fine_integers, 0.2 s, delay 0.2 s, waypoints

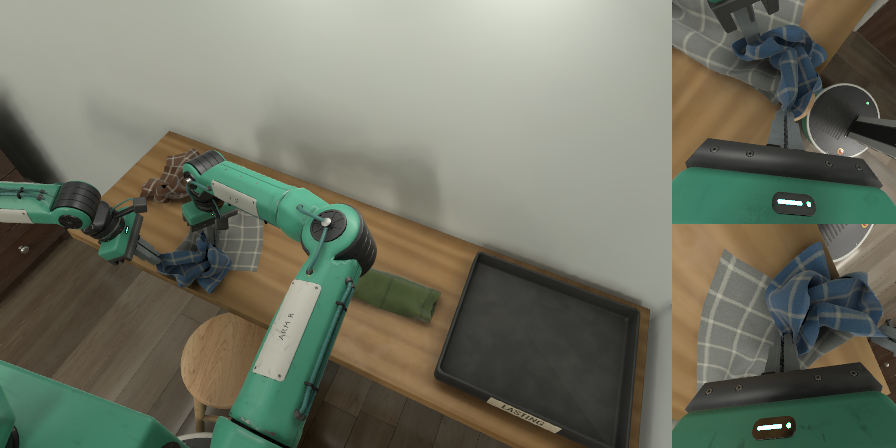R 585 75 34, -14 10 -99, -81 57 17, 2. L 483 161 58, 14 -39 -91, -94 -34 0, 3. Base. Camera 85 -393 927, 57 18 -80, 31 -95 0
58522,7482,3444,14073,-27121,-2276,247,48320,16134,5805,23354,-16413,5106,254,0,0,0

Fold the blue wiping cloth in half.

58623,7474,2913,14058,-27126,-2274,28,48407,16078,5798,23242,-16554,5078,84,3,-39,0
